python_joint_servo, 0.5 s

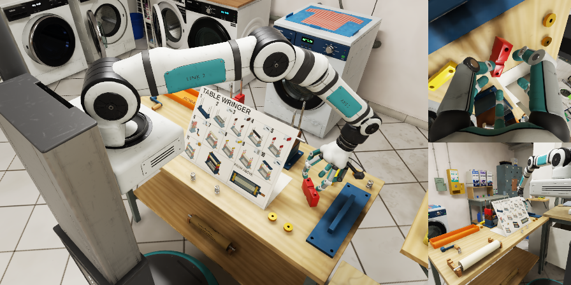R joints 37 76 56 2 69 -141, 538 -348 93, -27 24 -93, -18 94 29, 67, tips 0 -27 148, 48 -15 148, 27 38 146, -30 41 148, -31 -10 147. Torso joints 874. Base. Camera -219 -546 879, 56 50 -67, 66 -75 -1
arm.servo_j([0.643, 1.323, 0.979, 0.033, 1.204, -2.456])
arm.gripper.move(0.067)
arm.move_thumb(0.000, -0.027, 0.148)
arm.move_index(0.048, -0.015, 0.148)
arm.move_middle(0.027, 0.038, 0.146)
arm.move_ring(-0.030, 0.041, 0.148)
arm.move_little(-0.031, -0.010, 0.147)
torso.move(0.874)
base.move(0.000, 0.000, 0.000)

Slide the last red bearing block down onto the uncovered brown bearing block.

arm.gripper.move(0.075)
arm.move_thumb(0.000, -0.021, 0.147)
arm.move_index(0.064, -0.021, 0.146)
arm.move_middle(0.029, 0.040, 0.146)
arm.move_ring(-0.039, 0.054, 0.147)
arm.move_little(-0.019, -0.007, 0.147)
